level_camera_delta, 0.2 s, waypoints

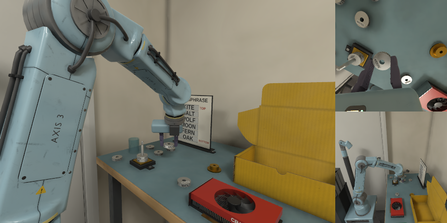R 26 188 591, 2 94 33, 100 0 -4, 38. Base. Camera 1125, 0 12 99, 100 -1 0

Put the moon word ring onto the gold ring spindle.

R461474503500499500491 B500500500
